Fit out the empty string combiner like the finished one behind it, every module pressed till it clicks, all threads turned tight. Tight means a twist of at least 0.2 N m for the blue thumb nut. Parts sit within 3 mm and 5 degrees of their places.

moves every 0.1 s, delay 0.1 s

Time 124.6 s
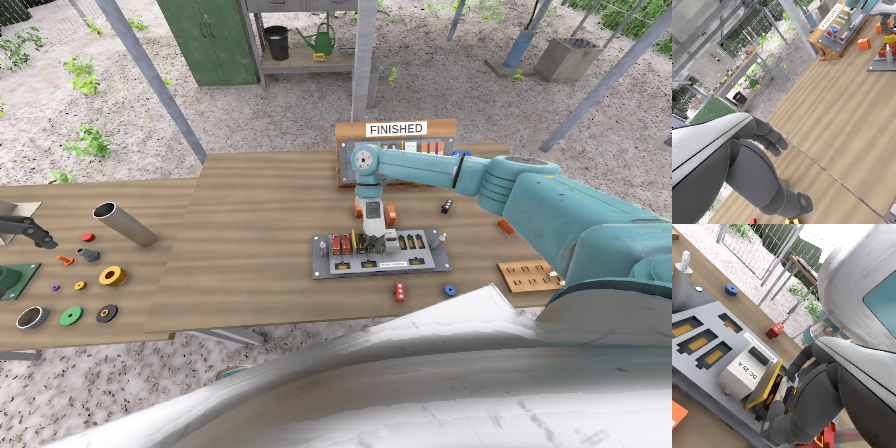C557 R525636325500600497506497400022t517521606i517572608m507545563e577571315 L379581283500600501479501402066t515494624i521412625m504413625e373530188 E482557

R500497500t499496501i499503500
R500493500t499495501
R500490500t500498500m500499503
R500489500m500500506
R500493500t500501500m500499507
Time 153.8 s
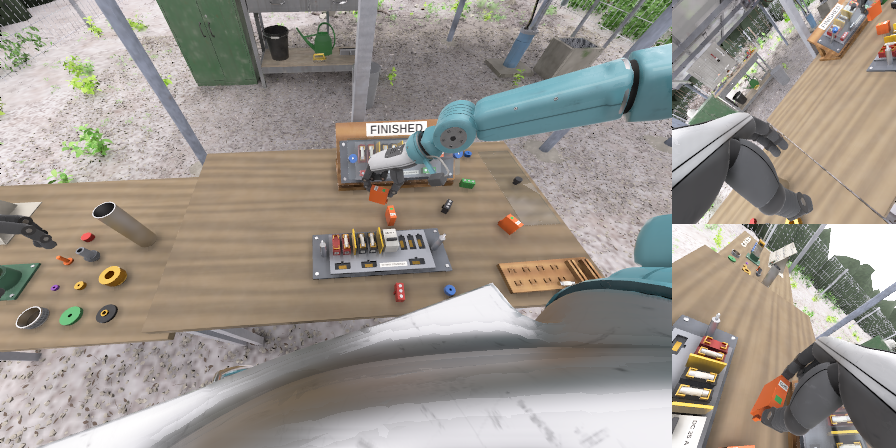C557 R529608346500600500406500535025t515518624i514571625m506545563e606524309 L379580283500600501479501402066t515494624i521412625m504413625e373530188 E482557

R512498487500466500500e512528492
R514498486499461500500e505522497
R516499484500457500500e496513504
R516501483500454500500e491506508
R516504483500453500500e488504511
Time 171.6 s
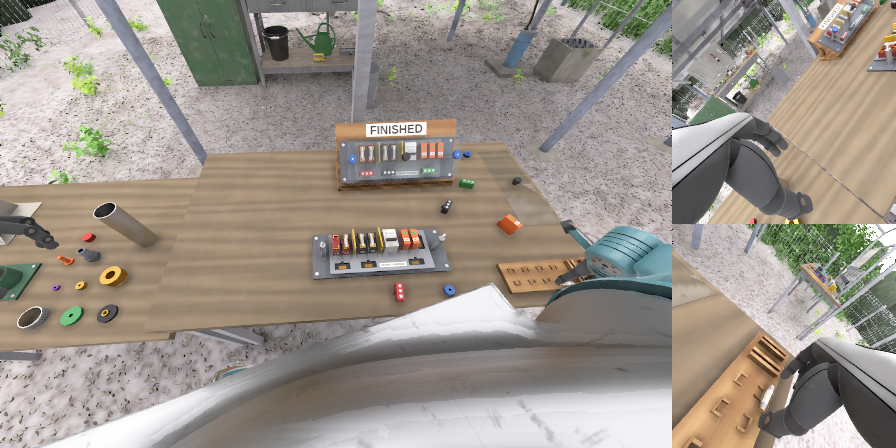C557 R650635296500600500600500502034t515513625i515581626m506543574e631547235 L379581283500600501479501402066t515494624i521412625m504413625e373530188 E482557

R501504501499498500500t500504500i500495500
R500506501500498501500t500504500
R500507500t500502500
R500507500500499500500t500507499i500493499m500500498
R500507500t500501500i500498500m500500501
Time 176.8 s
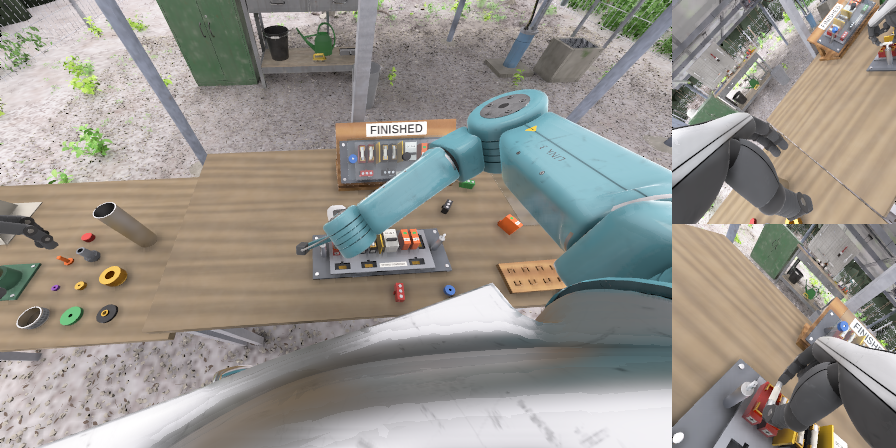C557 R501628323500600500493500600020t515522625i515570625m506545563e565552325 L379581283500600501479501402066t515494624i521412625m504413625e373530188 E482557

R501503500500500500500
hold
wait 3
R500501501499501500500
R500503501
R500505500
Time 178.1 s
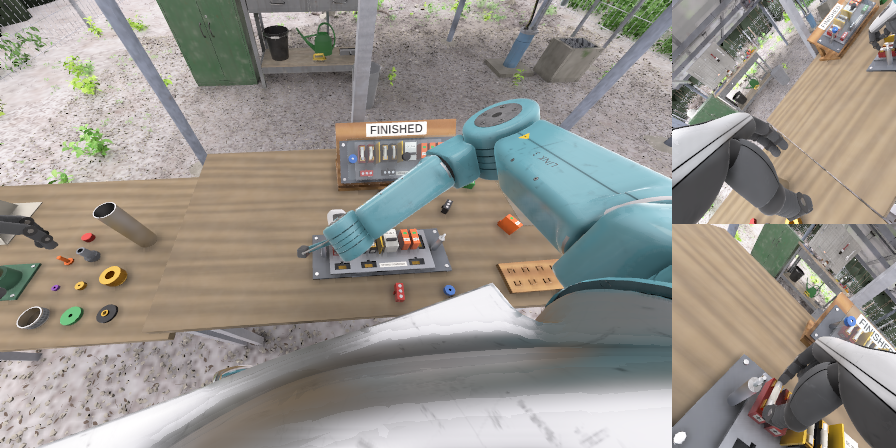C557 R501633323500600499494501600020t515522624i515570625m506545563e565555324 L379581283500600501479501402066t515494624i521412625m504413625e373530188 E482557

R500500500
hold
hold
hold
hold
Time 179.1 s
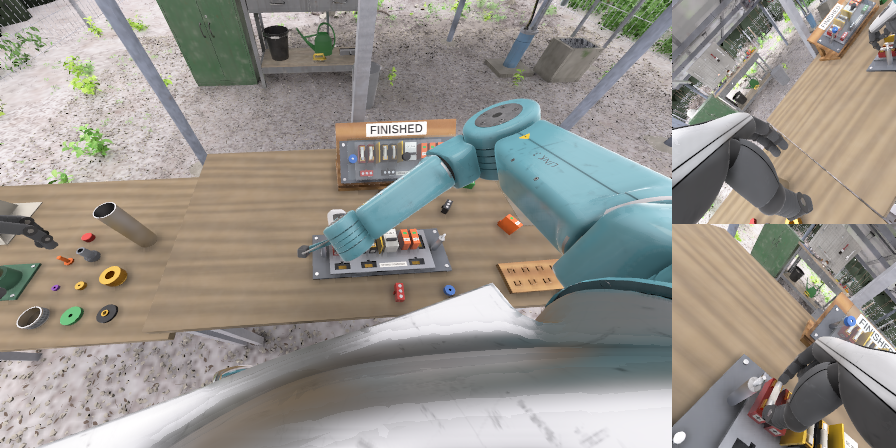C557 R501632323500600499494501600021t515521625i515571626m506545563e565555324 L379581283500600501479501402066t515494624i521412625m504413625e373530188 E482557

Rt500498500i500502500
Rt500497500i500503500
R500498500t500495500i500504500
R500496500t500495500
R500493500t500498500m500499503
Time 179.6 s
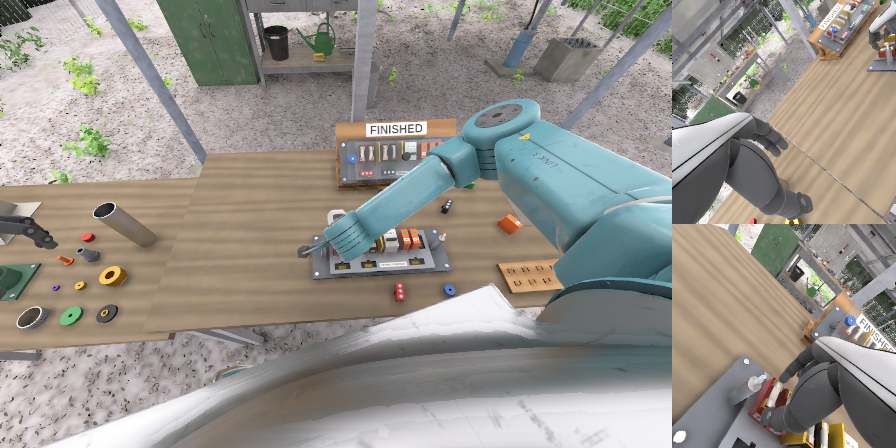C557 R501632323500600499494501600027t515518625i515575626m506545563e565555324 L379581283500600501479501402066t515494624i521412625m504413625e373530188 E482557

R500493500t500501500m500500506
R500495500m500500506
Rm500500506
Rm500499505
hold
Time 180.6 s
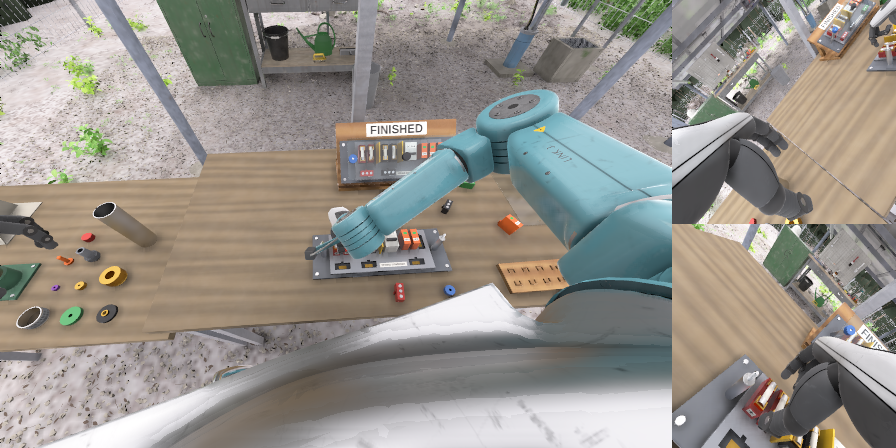C557 R503628322500600499479501598037t515511625i515583626m506544574e571551324 L379581283500600501479501402066t515494624i521412625m504413625e373530188 E482557

R523496481499452500500e564487480
R523498480500451501500e565496471
R524499481500450501500e553491471
R522499483500452500500
R516499487500463501500
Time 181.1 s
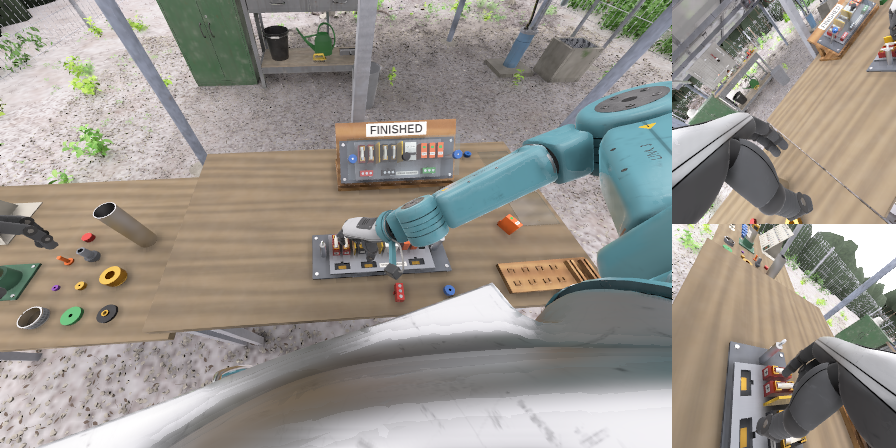C557 R515627312501600500412501548041t515508625i515586626m506544574e599544314 L379581283500600501479501402066t515494624i521412625m504413625e373530188 E482557

R510499492499475501500
R509500493499481500500
R509501494499482499500e490481506
R509501494500482499500e496490502
R508500494500482499500e502496499
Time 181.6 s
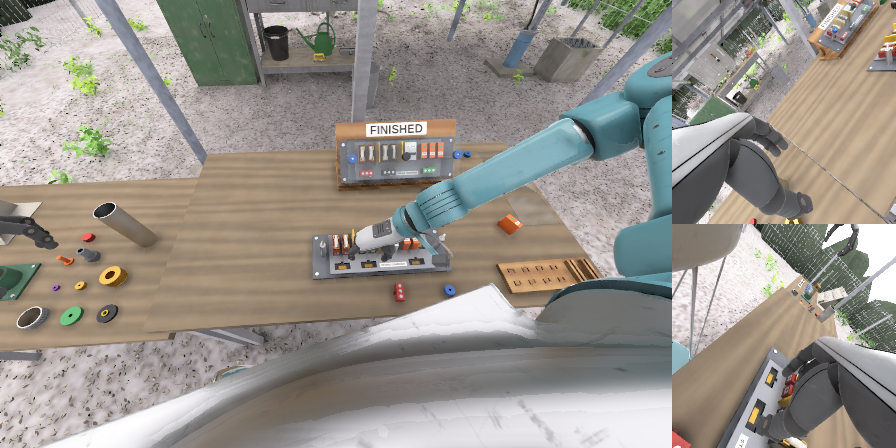C557 R521626307500600500400500500041t515508625i515586626m506544574e600532314 L379581283500600501479501402066t515494624i521412625m504413625e373530188 E482557

R509500493500482500500e502499498
R508500493500482500500e502498499
R508501493500481500500e505506497
R508500493500481500500e509512494
R510501491499477500500e512519492
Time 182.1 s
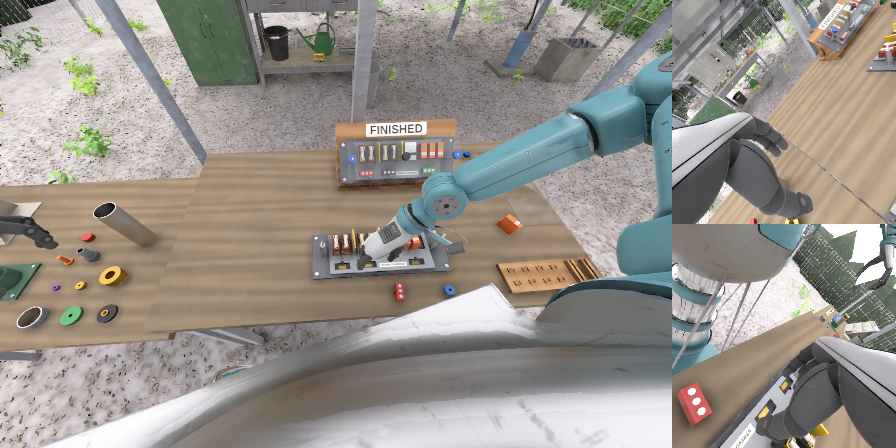C557 R526626304500600500405501468041t515508625i515586626m506544574e602532313 L379581283500600501479501402066t515494624i521412625m504413625e373530188 E482557

R515502487500466500500e511527491
R520503483500456500500e504524496
R523505482500451500500e491513506
R522507483500452500500e485507511
R519509485500459500500e484510510
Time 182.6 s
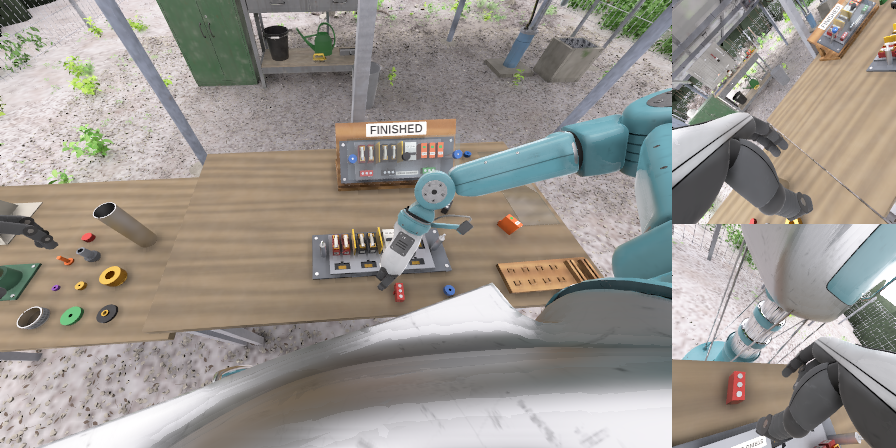C557 R534628297500600500444500417042t515508625i515586626m506544574e604542311 L379581283500600501479501402066t515494624i521412625m504413625e373530188 E482557

R515511488500467500500e486511508
R510512492500477500500
R505511496500487499500
R502507498500495499500
hold
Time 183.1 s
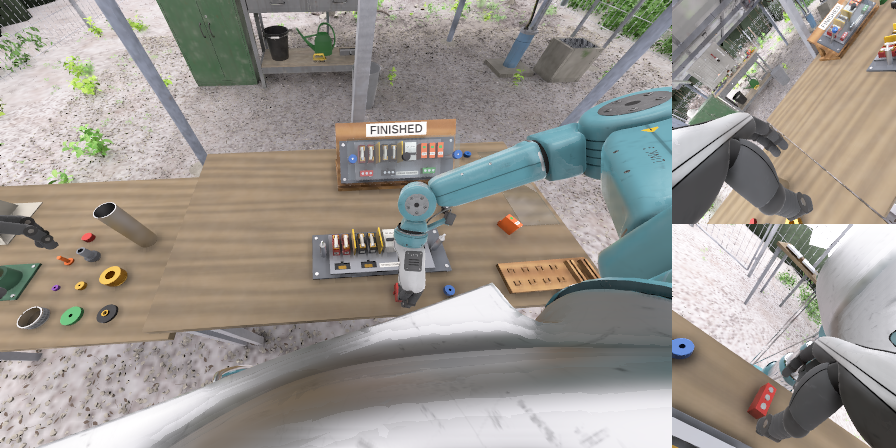C557 R541633291500600500494500400041t515508625i515586626m506544574e598546315 L379581283500600501479501402066t515494624i521412625m504413625e373530188 E482557

R500500500500500500500
hold
R499501501t500504500i500497500
R499506501t500510500i500491500
R499512500t500512500i500489500
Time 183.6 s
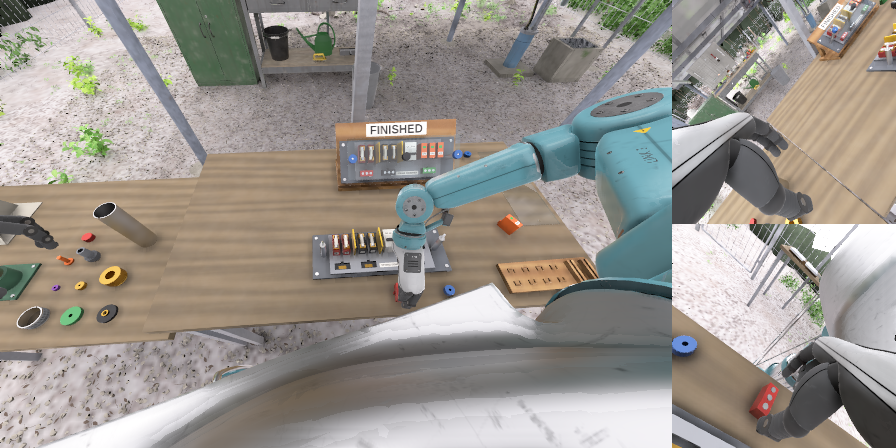C557 R541634291500600500496500400039t515510625i515584626m506544574e597547315 L379581283500600501479501402066t515494624i521412625m504413625e373530188 E482557

R499514500t500510500i500489500
R500512499t500509500i500487500
R500508500t500509500i500494500
R500505500t501507499i501491498m500500499
Rt502520494i503479493m500500497
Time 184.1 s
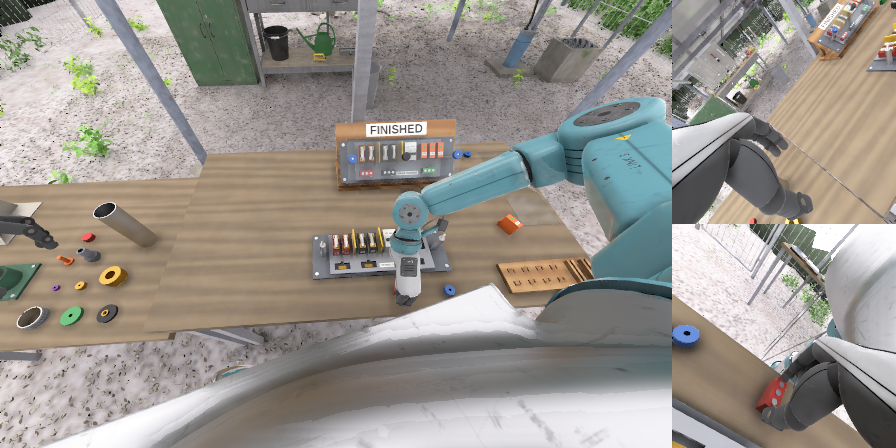C557 R541639291500600500495500400023t515520625i515573626m506544574e595550316 L379581283500600501479501402066t515494624i521412625m504413625e373530188 E482557

Rt504532488i505467487
Rt504533488i505467487m500500497
Rt503535488i504466487m500500497
R500499500m500500497
R500493501500501500500m500500497
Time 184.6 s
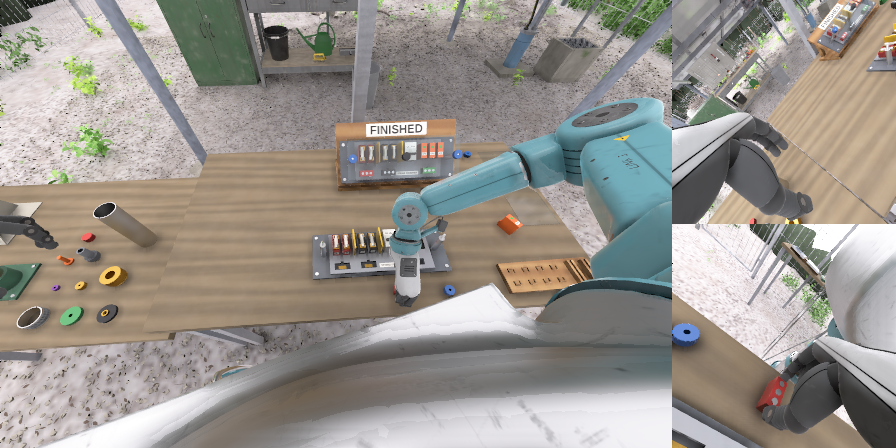C557 R541640291500600500495500400021t515521624i518571625m506544569e595550316 L379581283500600501479501402066t515494624i521412625m504413625e373530188 E482557

R497485502500505500500t505534488m500500497
R488478506500515500500e507488498
R478477511500527500500t509534488m500500497e509488497
R468482516500537500500e508494496
R463490518500542500500e504497498
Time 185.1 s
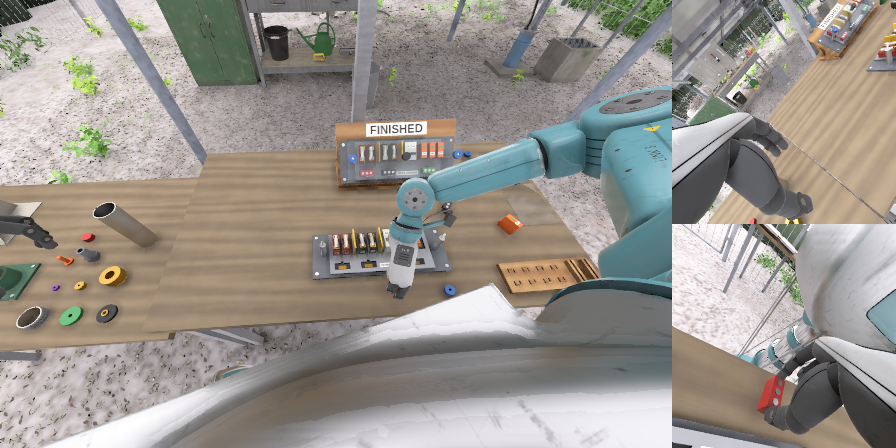C557 R534631294500600500468500405021t513521624i521571626m507544565e598546315 L379581283500600501479501402066t515494624i521412625m504413625e373529188 E482557

R462496519500544500500t508534488m500501498e501498500
R462499519500544501500e496498503
R465501517500541501500
R468502515501537500500e492502505
R471503513500533500500e493512502
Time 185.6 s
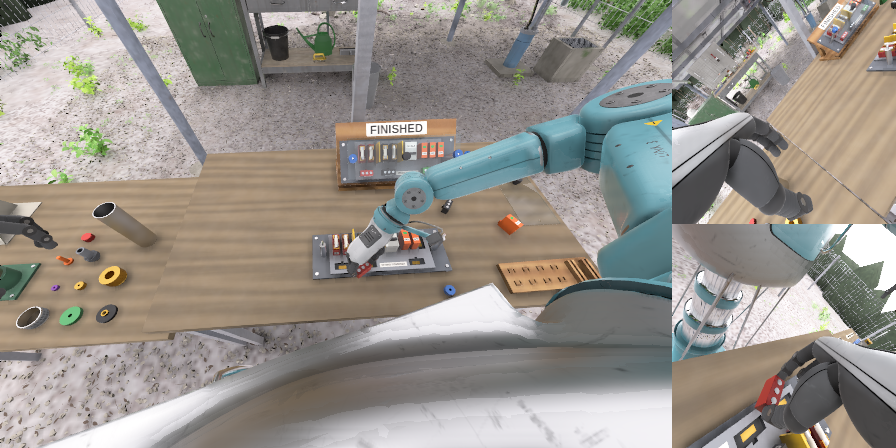C557 R515629304501600500411501455021t516521624i521571626m507545563e597544316 L379581283500600501479501402066t515494624i521412625m504413625e373530188 E482557

R473505512500530501500e494521499
R480508510501523501500t507535488i500466486e495522498
R489510506501513501500
R496508502
R499504500t501535488i506468488
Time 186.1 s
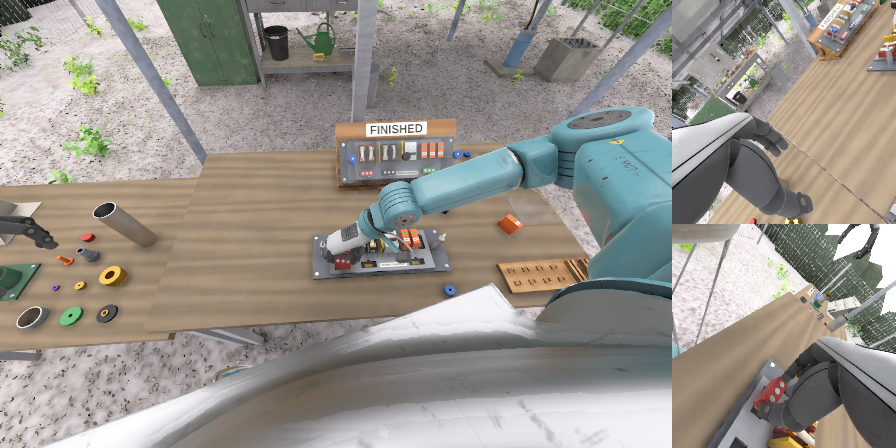C557 R505633308500600499400500493021t522521624i514570625m507545563e594553316 L379581283500600501479501402066t515494624i521412625m504413625e373530188 E482557

hold
Rt498534488
hold
R500500500501498500500
R500501500502495500500t498534488i506467488
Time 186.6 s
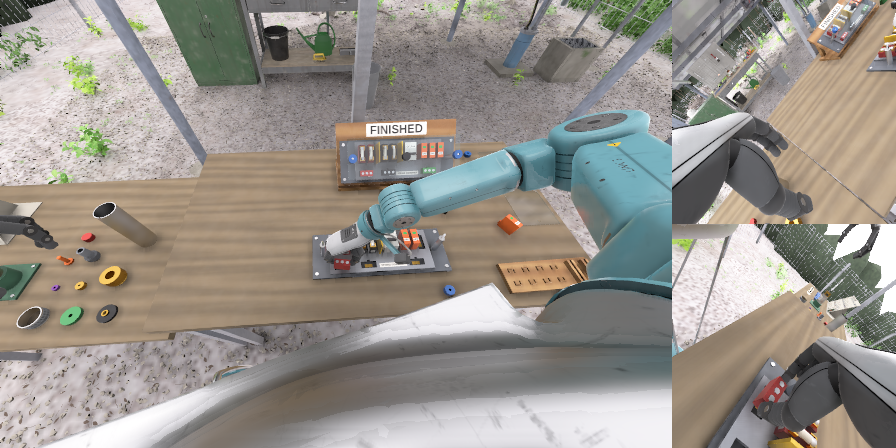C557 R505633309500600500400500493021t522521624i514571625m507545563e594554316 L379581283500600501479501402066t515494624i521412625m504413625e373530188 E482557

R500501501502492500500
R501500502502491499500t497534488
R501500502503491499500
R500500501503491500500
R500501500502493500500t499534488i506465487
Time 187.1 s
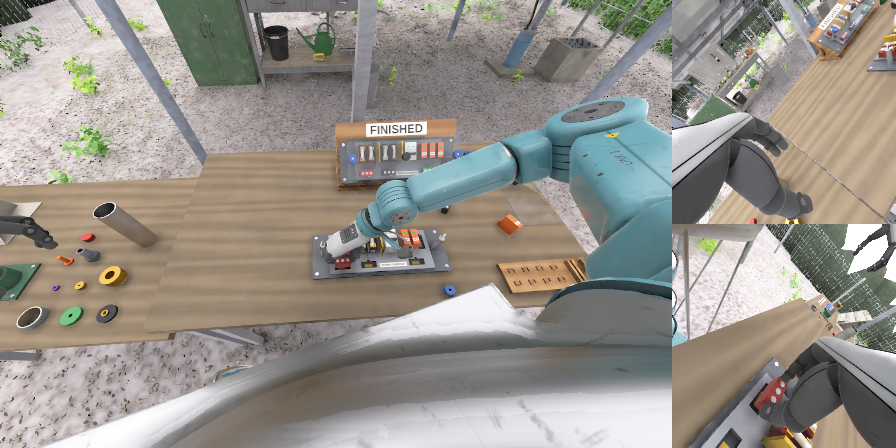C557 R505634309500600504402501478021t518521624i514571625m507545563e591551318 L379581283500600501479501402066t515494624i521412625m504413625e373530188 E482557

R500503501
R500505500
R500505500
R500505500
R500505500
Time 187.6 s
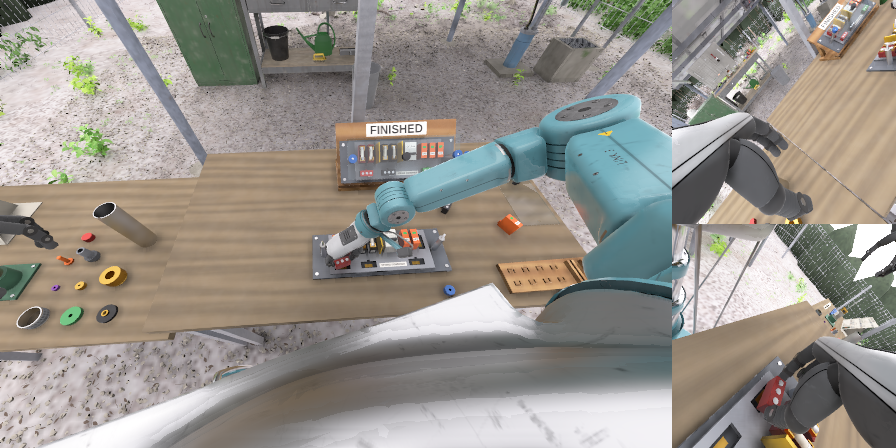C557 R505635310500600506404501474021t513522624i518572626m507545563e590550319 L379581283500600501479501402066t515494624i521412625m504413625e373530188 E482557

R500505499t506533489
hold
hold
R501501500
R501499500t507535488
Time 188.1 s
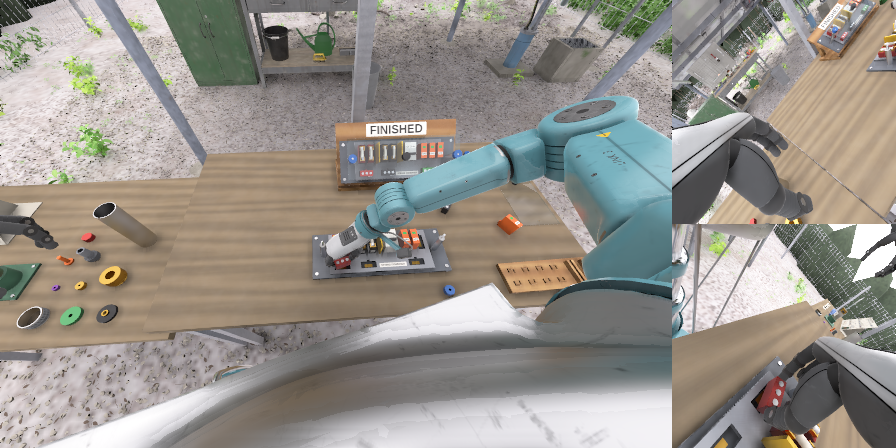C557 R505636310499600506404501474022t513521624i518570626m507545563e589551318 L379581283500600501479501402066t515494624i521412625m504413625e373530188 E482557

R501497500
R500495499
R500495500
hold
R500499500
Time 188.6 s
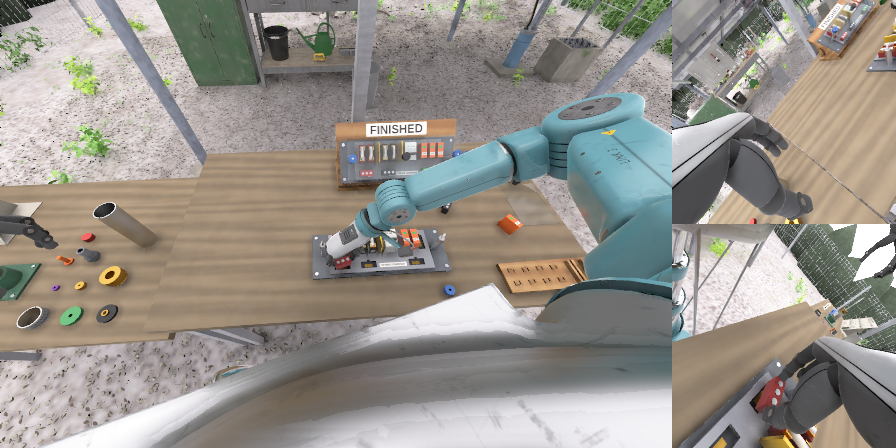C557 R505634309500600506404501474022t515521624i518571626m507545563e590550318 L379581283500600501479501402066t515494624i521412625m504413625e373530188 E482557

hold
hold
Rt506535488
hold
R500500500499504500500
R500500500498507501500
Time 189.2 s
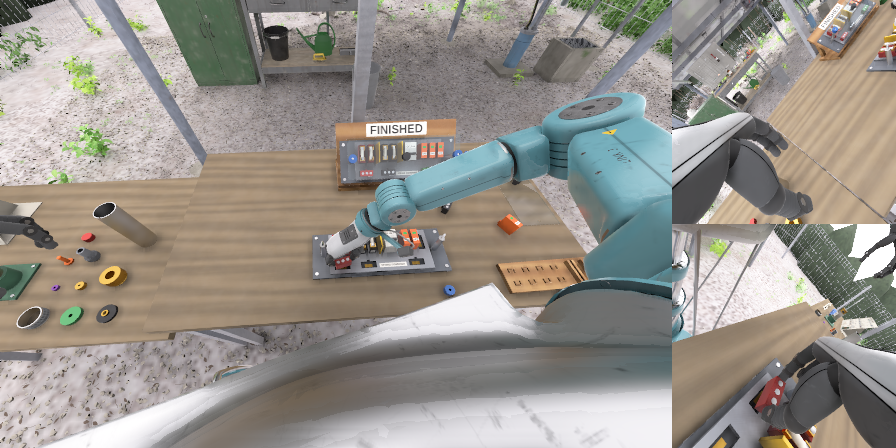C557 R505634309500600506404501474022t516520624i518571626m507545563e590550318 L379581283500600501479501402066t515494624i521412625m504413625e373530188 E482557

R500500500499509501500
R500500500499509501500
R500500500499509501500
R501501500499509501500
R501501499498509501500
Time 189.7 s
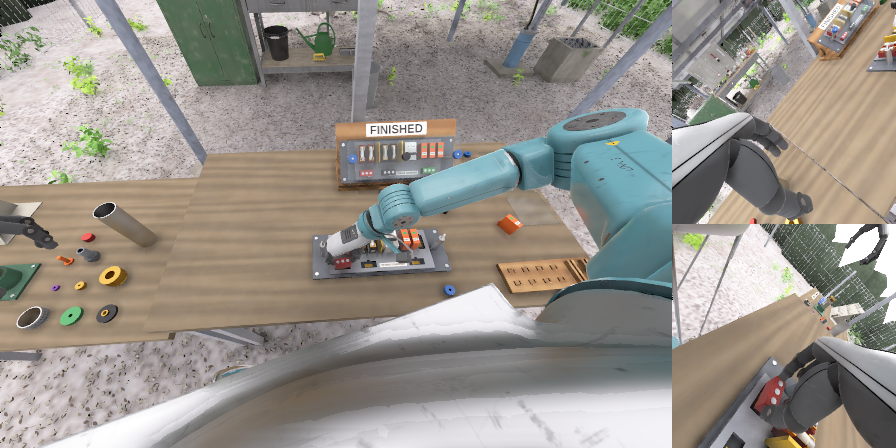C557 R505634309499600503401500489022t517520624i518571626m507545563e593554316 L379581283500600501479501402066t515494624i521412625m504413625e373530188 E482557

R500500499499508501500
R500501500500505501500
R500504500t505536488
R500506500
R500506500
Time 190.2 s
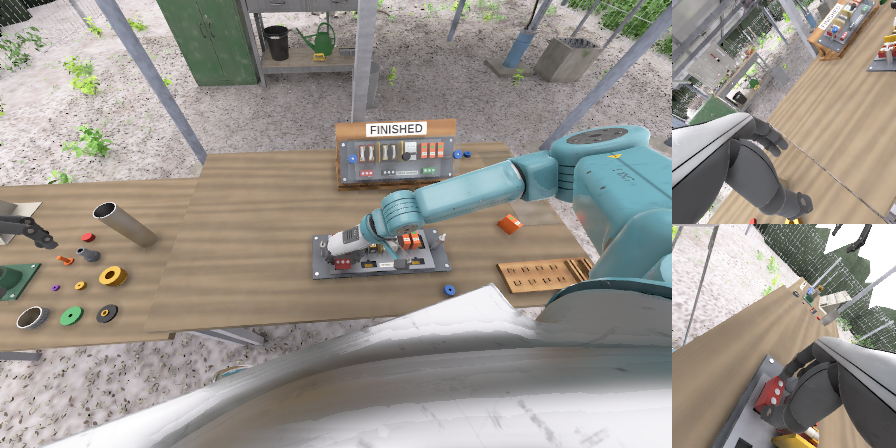C557 R505635309498600502400498500022t517520624i518571626m507545563e596558313 L379581283500600501479501402066t515494624i521412625m504413625e373530188 E482557

hold
hold
R500500499
R500497499
R500495500
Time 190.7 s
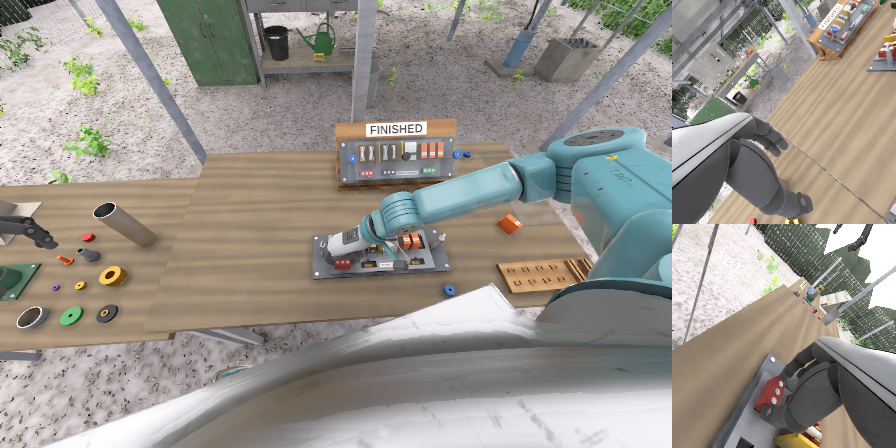C557 R505636309498600502400498500022t517520624i518571626m507545563e596558313 L379581283500600501479501402066t515494624i521412625m504413625e373530188 E482557

R500495501
R500496500
hold
R500499500
hold
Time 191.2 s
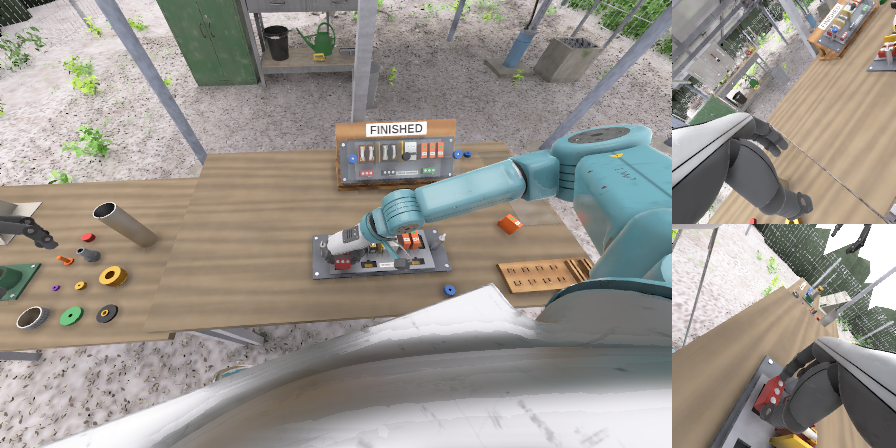C557 R505634309498600502400498500022t518520624i518571626m507545563e596557313 L379581283500600501479501402066t515494624i521412625m504413625e373530188 E482557

hold
R500500500501496500500e496494504
R500501501502493500500
R499503501
R500505500500498500500
R500506500
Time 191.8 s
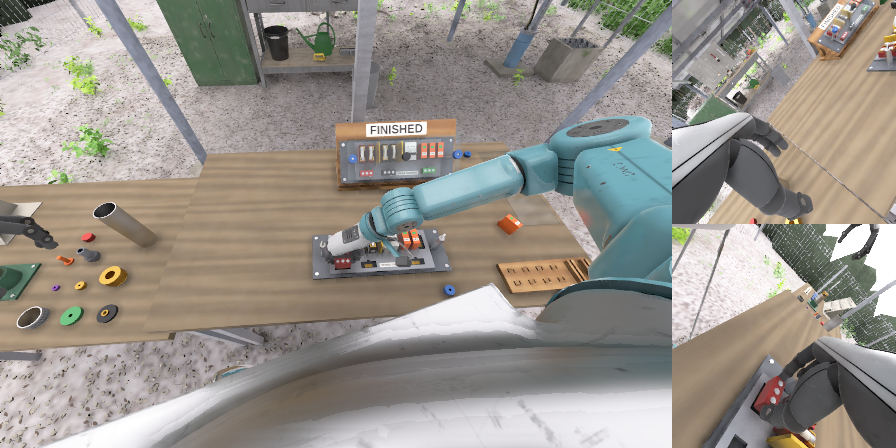C557 R505634309498600504400498494022t518520624i518571626m507545563e595555315 L379581283500600501479501402066t515494624i521412625m504413625e373530188 E482557

R500506500
hold
hold
hold
R500502500t505541483i504461482
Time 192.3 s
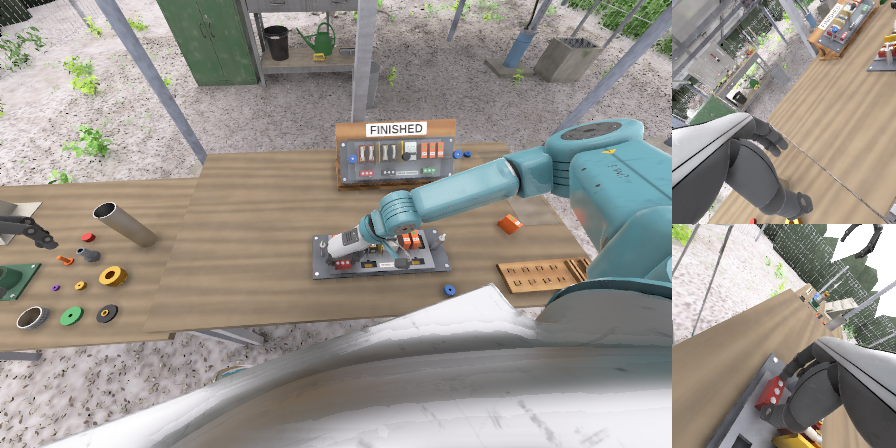C557 R505637309498600503400498493022t518520624i518571626m507545563e594556315 L379581283500600501479501402066t515494624i521412625m504413625e373530188 E482557

R500505500t507554471i507450469
R500507500t507555470i509449468
R499508501t508557468i511447467
R499510501
R498512501t506555469i511445467
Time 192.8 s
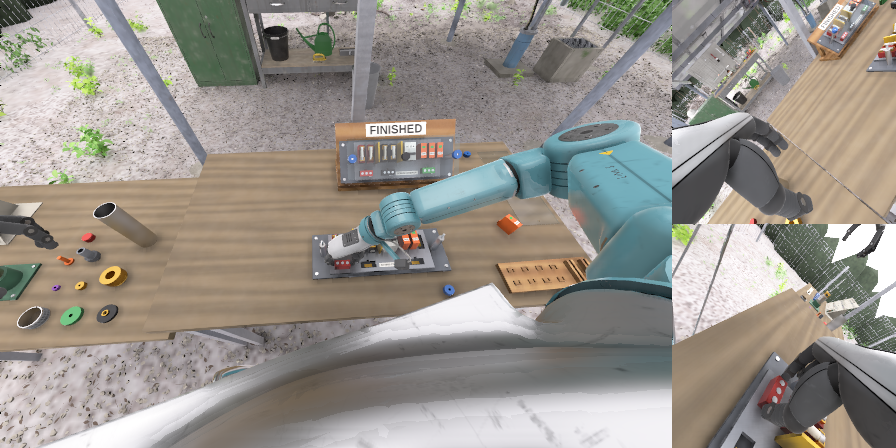C557 R505638309498600503400498492021t517522624i515572624m507545563e593557315 L379581283500600501479501402066t515494624i521412625m504413625e373530188 E482557

R498512501
hold
hold
R498505501t502531489i505468489
R498500501t501500500i500500501
R498500501t500499500i499501500
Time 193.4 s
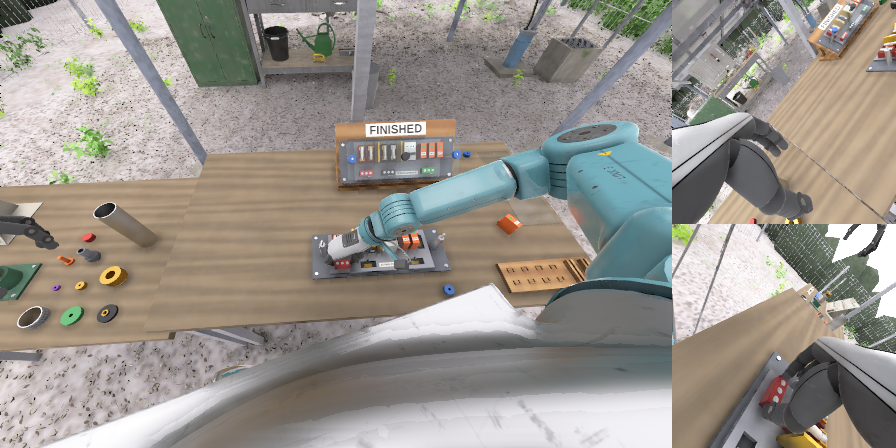C557 R505638309498600504400498492021t517522624i516572624m507545563e593557315 L379581283500600501479501402066t515494624i521412625m504413625e373530188 E482557

R499499500t499500500i498502500
R499493500t499501499i499503499
R499484501t499500500
R500471501t499492499i500509500m500499504
R500461500t499492500i500508501m500499506
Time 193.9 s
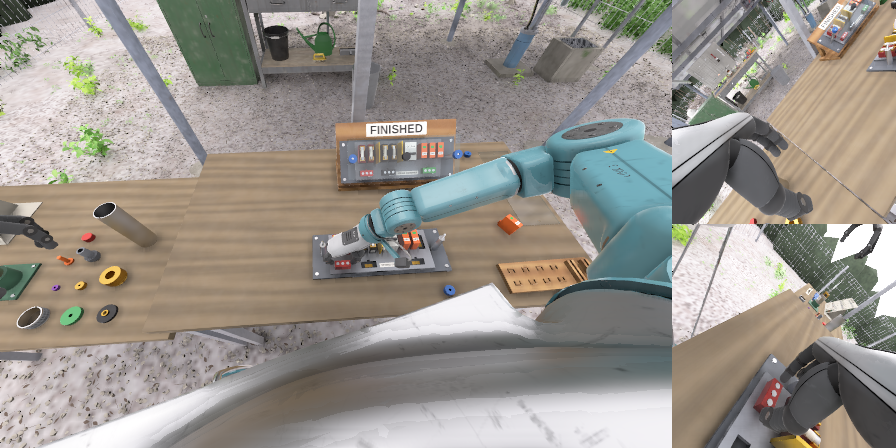C557 R505635309498600503400498493026t517518624i515575624m507545563e594555315 L379581283500600501479501402066t515494624i521412625m504413625e373530188 E482557

R500456500t499495500i500505501m500500506
R500457500i500500501m500500506e506474501
R500465500t499501500m500500506
R500475500
R500487500
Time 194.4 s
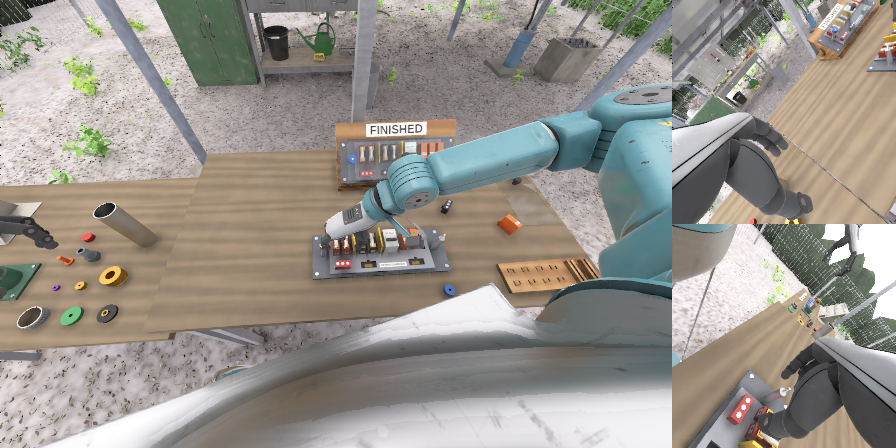C557 R505614309497600504400498493036t516512624i515581626m507544572e598544315 L379581283500600501479501402066t515494624i521412625m504413625e373530188 E482557

R500496500t500501501
hold
hold
hold
hold
B499495500
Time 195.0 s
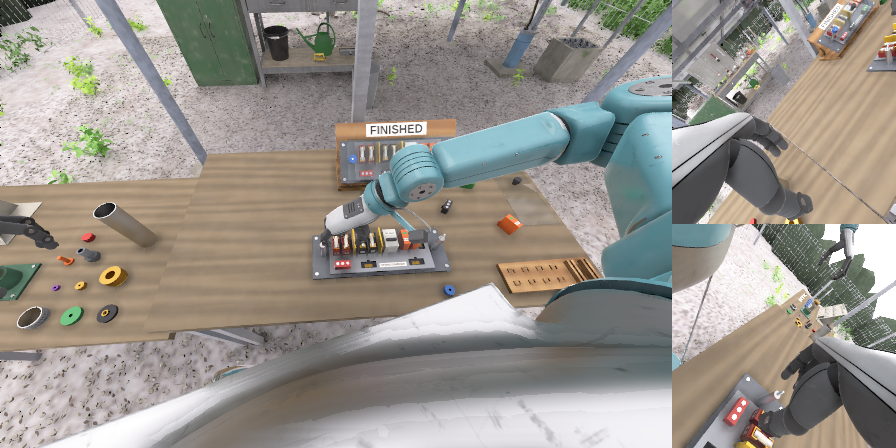C557 R505611309498600503400498493034t515513625i515581626m506544574e599542315 L379581283500600501479501402066t515494624i521412625m504413625e373530188 E482557

B498485500
B497474501
B496465501
B495456501
B494449501
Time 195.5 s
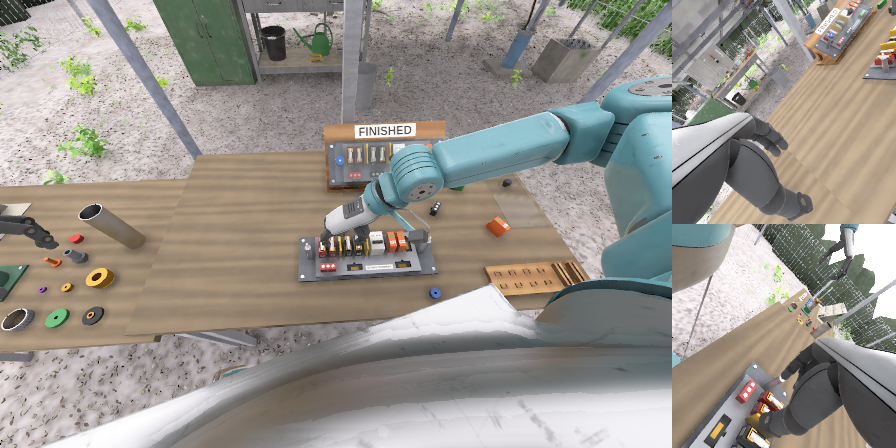C557 R505611309498600503400498493034t515513625i515581626m506544574e597542314 L379581283500600501479501402066t515494624i521412625m504413625e371530187 E482557

B493443501
B492438501
B492435501
B492433502
B492434502
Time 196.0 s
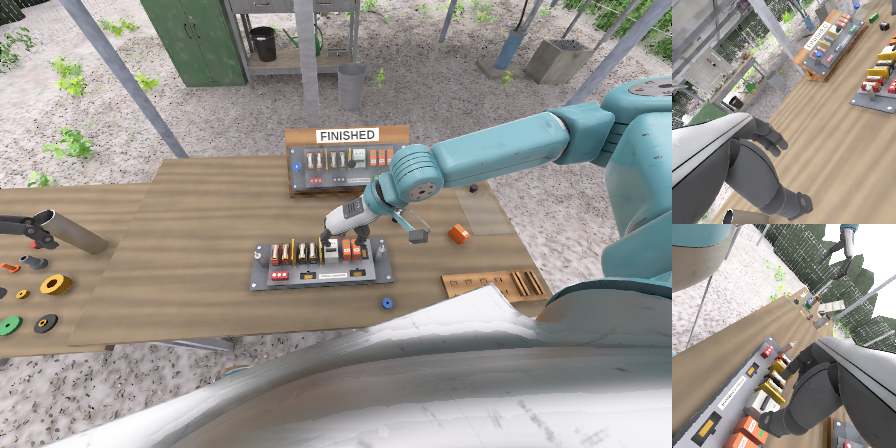C557 R505611309498600503400498493034t515513625i515581626m506544574e595542314 L379581283500600501479501402066t515494624i521412625m504413625e369530187 E482557

B492436501
B493439501
B494444501
B494451501
B495459501
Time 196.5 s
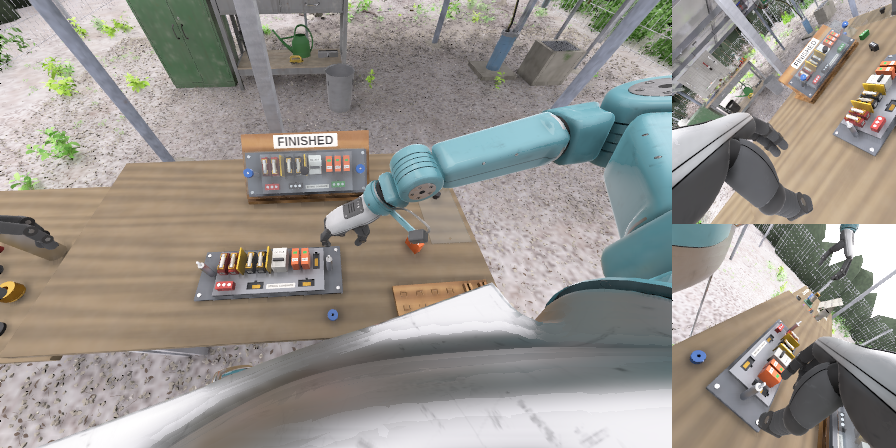C557 R505611309497600503400498493034t515513625i515581626m506544574e596542314 L379581283500600501479501402066t515494624i521412625m504413625e370530187 E482557

B496468501
B497478501
B498488500
hold
hold
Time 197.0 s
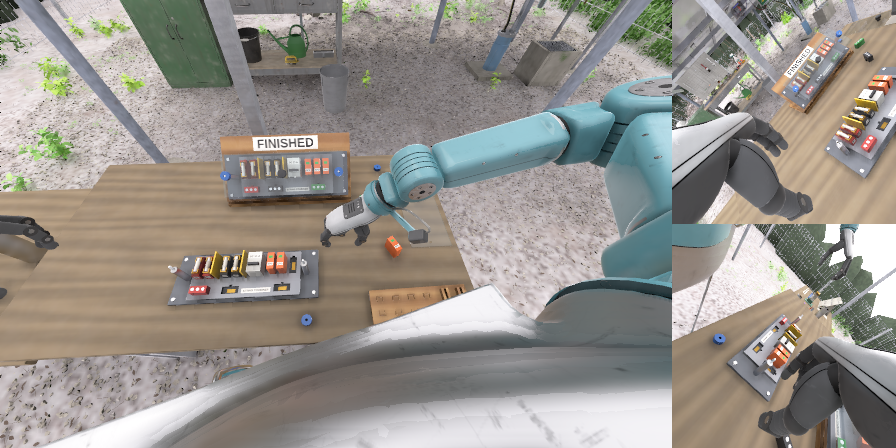C557 R505611309497600503400498493034t515513625i515581626m506544574e598542315 L379581283500600501480501402066t515494624i521412625m504413625e373530187 E482557

hold
hold
hold
hold
hold
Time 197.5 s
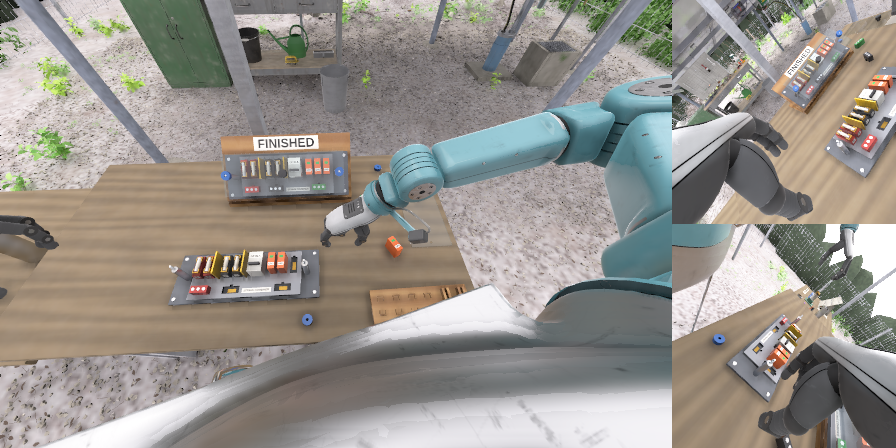C557 R505611309498600503400498493034t515513625i515581626m506544574e599542315 L379581283500600501479501402066t515494624i521412625m504413625e373530188 E482557

R499504511500491499500t500497500i500502500
R498509522499482499500t500494500i500505500
R496512531499477499500e483502510
R495513533500475499500e480518509
R495514533499474500500e476528508
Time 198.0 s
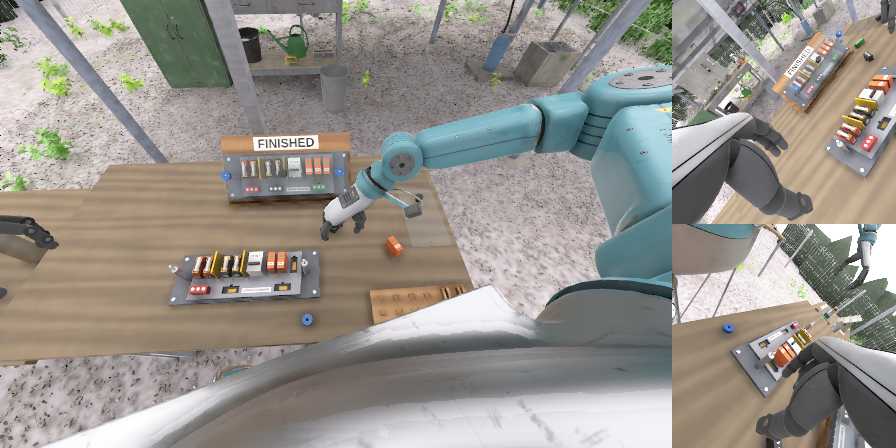C557 R504615319499600502405499468041t515508625i515585626m506544574e594541318 L379581283500600501479501402066t515494624i521412625m504413625e373530188 E482557

R495518536499471500500e466529510
R495524540500468499500
R495528537500470499500
R496529529500476499500
R498526519501483499500
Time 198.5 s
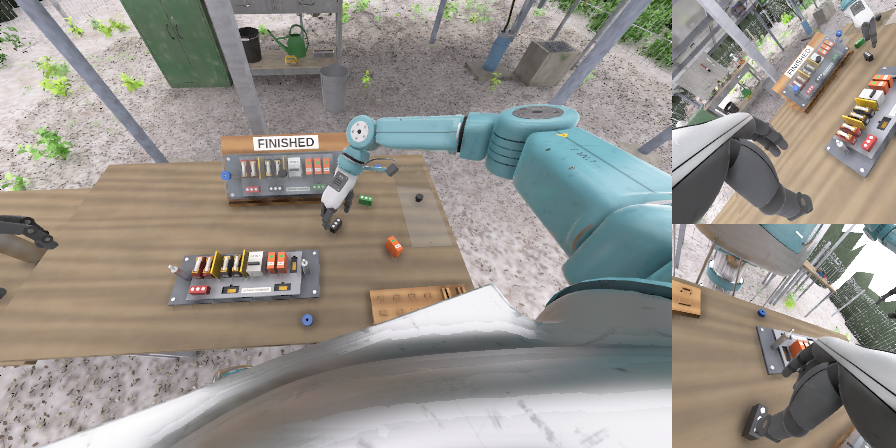C557 R501626337499600499434498425042t515507625i515586626m506544574e574555323 L379581283500600501479501402066t515494624i521412625m504413625e373530188 E482557

R500521510502491499500
R501513504502496499500
R501506502
hold
R500500501500500500500
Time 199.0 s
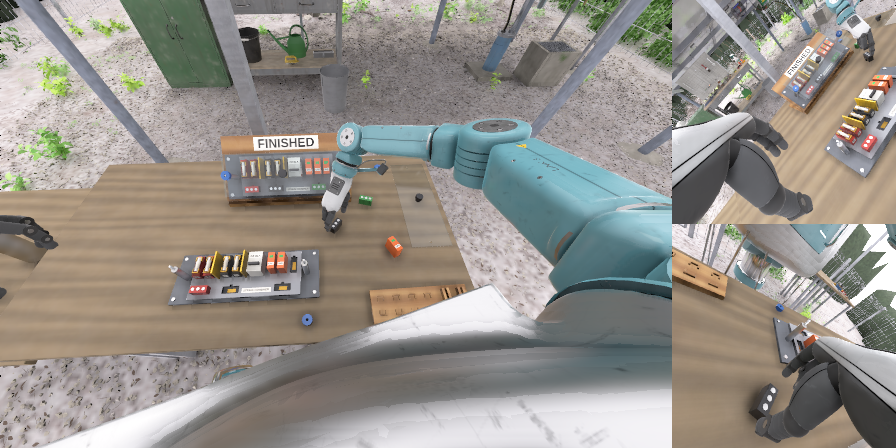C557 R501634341500600500444500417042t515507625i515586626m506544574e562560323 L379581283500600501479501402066t515494624i521412625m504413625e373530188 E482557

hold
hold
R499506500t500504500i500496500
R498512500500501500500t500510500i500490500
R499514500t500510500i500490500
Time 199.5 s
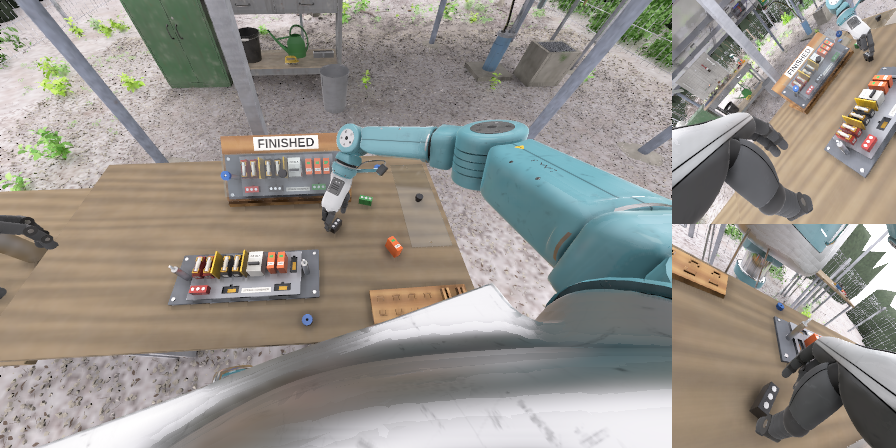C557 R501635342500600500444500417039t515509625i515583626m506544574e562561323 L379581283500600501479501402066t515494624i521412625m504413625e373530188 E482557

R500513501t500510500i500489500
R500509500t500509500i500488500
R500506500t500509500i500493500
Rt501505498i501493498
R500502500t502518495i503480494m500500497
